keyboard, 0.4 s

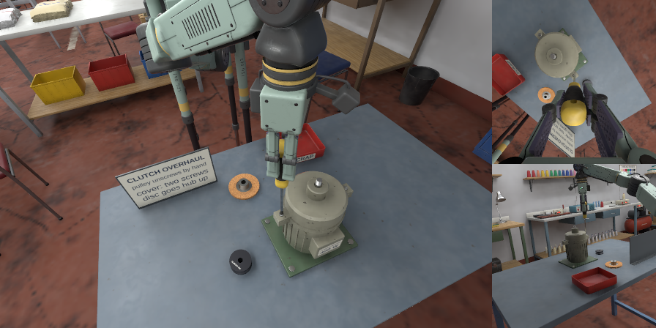R 41 297 275, 0 100 0, -31 0 -95, 31. Base. Camera 628, -6 74 67, 100 8 0

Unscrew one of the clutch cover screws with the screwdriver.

> d2 w1 e48 x9
